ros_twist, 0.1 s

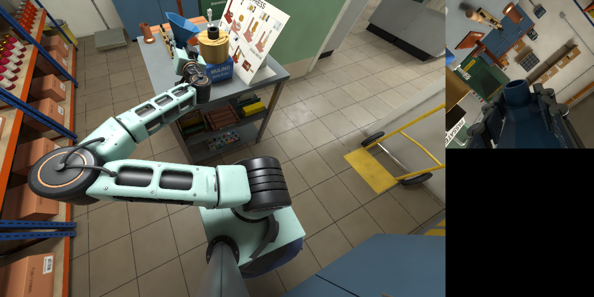R 633 55 1050, 100 1 -1, -1 88 47, 43. Base. Head -20 62. Camera -20 113 1368, 44 -16 -88, -34 -94 0

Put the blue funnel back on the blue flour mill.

twist: {linear: {x: 0.033, y: -0.041, z: 0.056}, angular: {x: -1.52, y: 0.01, z: -0.02}}
gripper: {position: 0.034}
cmd_vel: {linear: {x: 0.000, y: 0.000}, angular: {z: 0.00}}
head: {pan: 0.00, tilt: 0.00}
